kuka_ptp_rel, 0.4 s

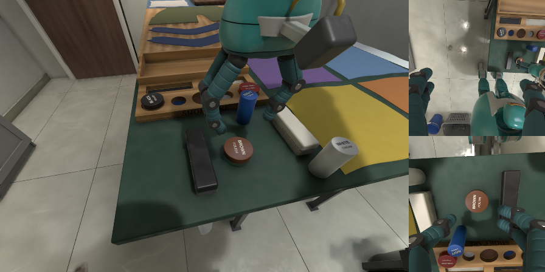R joints 90 53 -88 123 84 -74 -2, 342 -110 894, 0 0 -100, -1 100 0, 62, tips 0 -40 146, 12 39 147, -12 39 147. L joints 113 63 -60 92 -63 116 -26, 399 182 1254, 0 0 -100, 0 -100 0, 126, tips 0 75 145, 12 -74 147, -12 -74 147. Torso joints 487. Base. Head -12 48. Camera 185 -16 1042, 65 -14 -74, -21 -98 0

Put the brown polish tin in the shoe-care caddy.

R: PTP_REL {A1 -3.14, A2 -1.63, A3 -1.83, A4 -0.98, A5 -4.68, A6 1.96, A7 1.01}
R: GRIP(61.9)
L: PTP_REL {A1 -0.01, A2 0.04, A3 0.01, A4 0.05, A5 0.02, A6 -0.01, A7 0.01}
